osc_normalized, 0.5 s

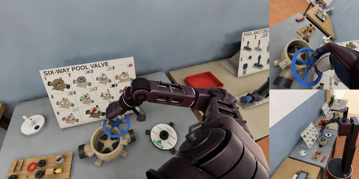R 363 -146 962, 0 0 -100, 50 86 0, 8, tips 12 29 104, 20 48 105, 5 50 105, -9 35 47, -18 35 43. Base. Camera 113 -51 1454, 53 -40 -75, -61 -79 0

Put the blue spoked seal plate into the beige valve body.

[-0.044, 0.355, -0.175, -0.009, -0.004, 0.269, 1.00, 0.000, 0.000, 0.000, 0.000, 0.000, 0.000, 0.000, 0.000, 0.000, 0.000, 0.000, 0.000, 0.000, 0.000, 0.000, 0.000, 0.000, 0.000]
